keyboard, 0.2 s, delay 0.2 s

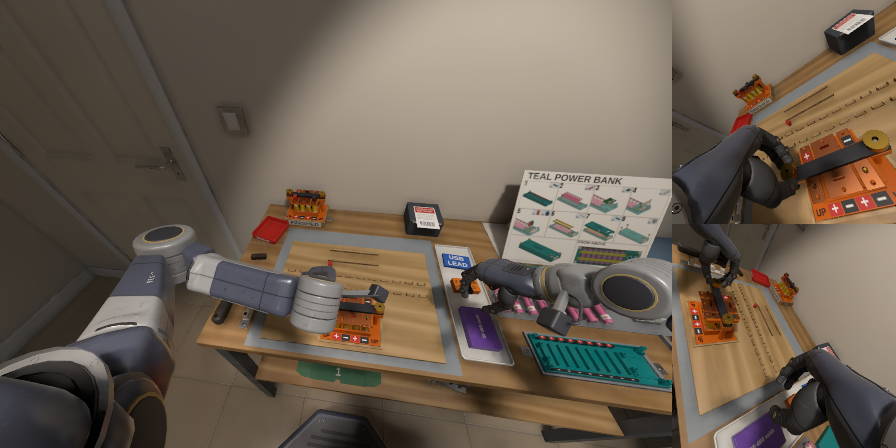R 308 456 238, 0 100 0, -51 -1 86, 30, tips 15 24 125, 24 69 125, 7 69 125, -10 40 66, -21 39 60. L -20 511 269, 0 100 0, 7 0 -100, 18, tips 16 -29 125, 24 -62 125, 6 -62 125, -10 -41 61, -22 -40 55. Base. Camera 1463, 0 69 72, 100 0 0

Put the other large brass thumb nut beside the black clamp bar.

R> x1 L> x15
